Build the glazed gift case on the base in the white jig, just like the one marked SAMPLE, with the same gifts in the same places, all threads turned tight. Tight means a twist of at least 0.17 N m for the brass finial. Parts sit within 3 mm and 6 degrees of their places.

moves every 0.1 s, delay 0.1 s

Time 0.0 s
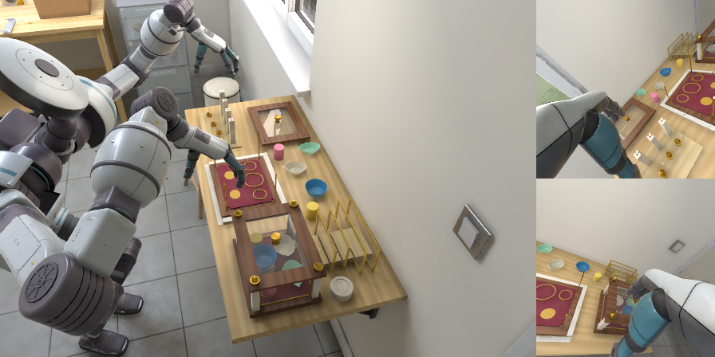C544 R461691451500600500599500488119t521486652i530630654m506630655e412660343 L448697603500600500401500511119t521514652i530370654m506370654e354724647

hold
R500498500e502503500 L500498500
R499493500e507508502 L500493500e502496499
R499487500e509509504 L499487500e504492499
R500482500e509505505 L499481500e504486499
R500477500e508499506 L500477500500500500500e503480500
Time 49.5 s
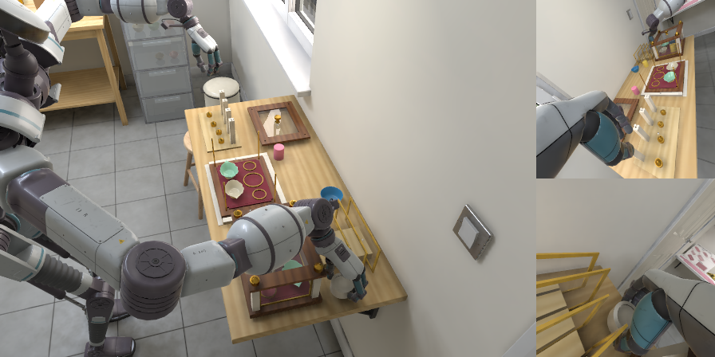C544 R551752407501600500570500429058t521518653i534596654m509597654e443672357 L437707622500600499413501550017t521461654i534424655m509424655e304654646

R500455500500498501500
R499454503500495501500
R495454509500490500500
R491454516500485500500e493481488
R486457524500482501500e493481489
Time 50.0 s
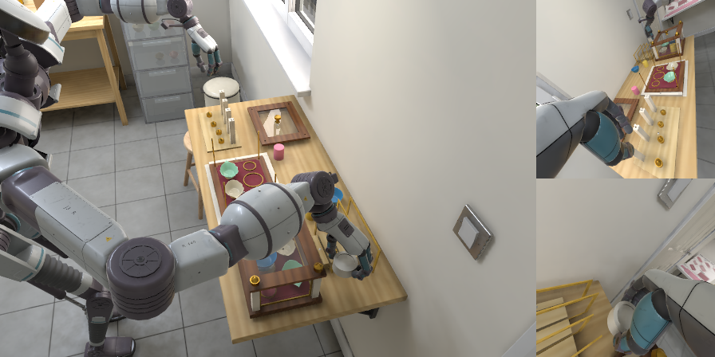C544 R550728410500600500578500437058t521518653i534596654m509597654e441663353 L437707622500600499413501550017t521461654i534424655m509424655e304654646

R482462532500481501500e494485491
R478470536500480500500e495490493
R477474538500479501500e495491493
R476477540501478501500e498492497
R474483542501478501500e498495497
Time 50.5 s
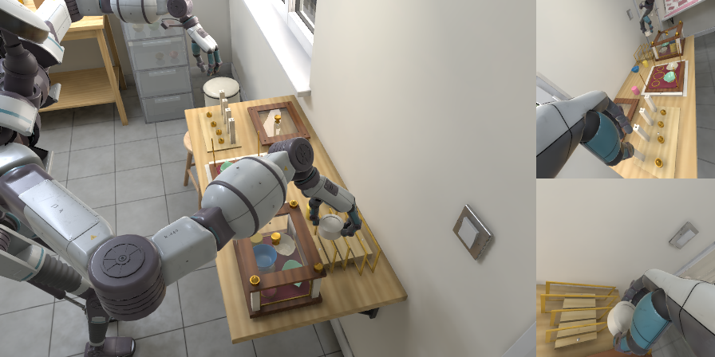C544 R539710428500600499595499470058t521518653i534596654m509597654e438655348 L437707622500600499413501550017t521461654i534424655m509424655e304654646

R474485544501477501500e500495500
R474489544501476501500e501497501
R474492545501476501500e503498504
R473495545501476501500e504500505
R473497545501476500500e506500508
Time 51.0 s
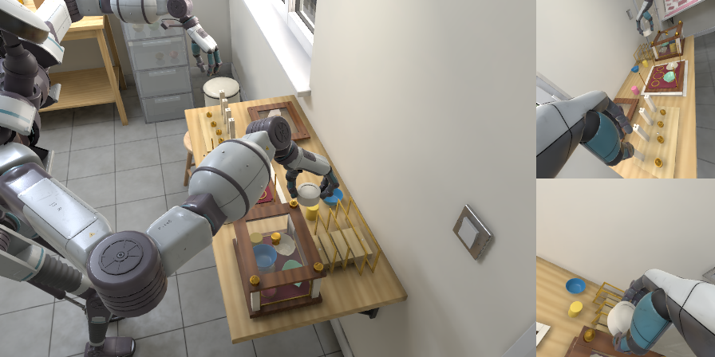C544 R525703451500600499599500513058t521518653i534596654m509597654e438653349 L437707622500600499413501550017t521461654i534424655m509424655e304654646

R472501545501475501500e507502509
R472503546501475501500e509502512
R473505545501475501500e510504514
R473509545501476501500e511505516
R473511544501476501500e512506518
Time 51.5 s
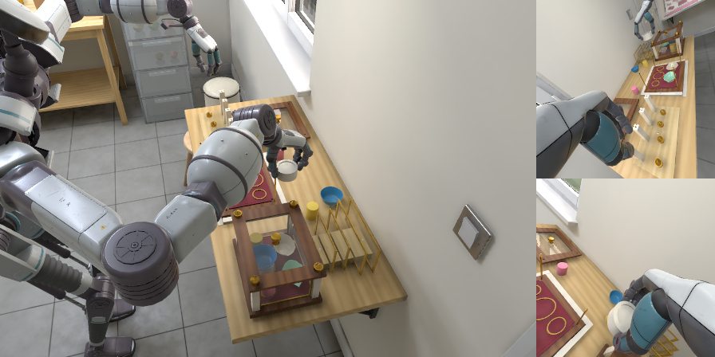C544 R510704475500600499583500556058t521518653i534596654m509597654e442653354 L437707622500600499413501550017t521461654i534424655m509424655e304654646

R473515544501476501500e513509521
R474518543501476501500e513511522
R475522542501477501500e513512523
R476528540501478501500e513515525
R478531538501478501500e512517526
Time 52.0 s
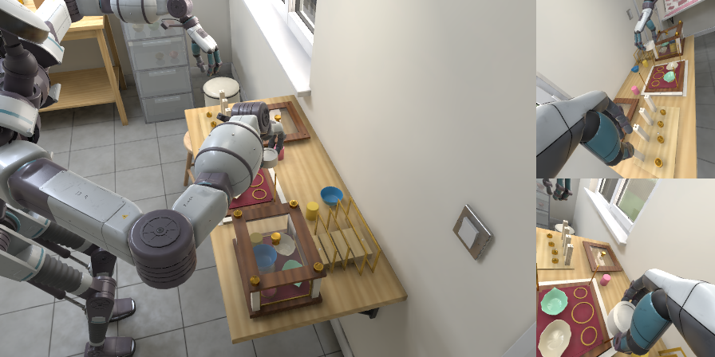C544 R497713498500600500551500586058t521518653i534596654m509597654e449658365 L437707622500600499413500550017t521461654i534424655m509424655e304654646

R479535534500479500500e511519526
R482541529500480500500e509523525
R485545524501481501500e506527522
R490546517501482501500e504525520
R492546511500484500500
